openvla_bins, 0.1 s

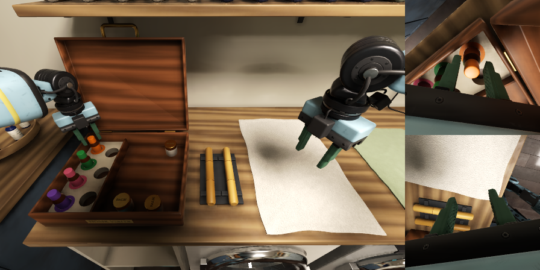R 258 44 407, 0 74 67, 43 60 -67, 50. L -394 13 609, 1 74 67, 75 -45 48, 36. Base. Head 0 42. Camera 502, 0 -74 -67

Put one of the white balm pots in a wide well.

128 128 128 128 128 128 116 130 120 118 128 128 128 85 128 128 128 128 128
